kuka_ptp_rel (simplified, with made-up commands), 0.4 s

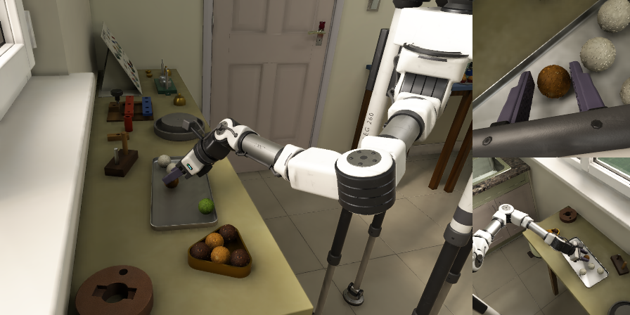R joints -19 81 103 115 142 50 -56, 657 -411 844, 39 -62 -68, -85 -52 -1, 42. Torso joints 639. Camera 1079 306 1352, -59 -65 -48, -76 65 6

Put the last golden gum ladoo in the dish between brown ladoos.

PTP_REL {A1 -0.01, A2 0.13, A3 -0.14, A4 0.09, A5 -0.22, A6 0.10, A7 0.06}
GRIP(36.5)
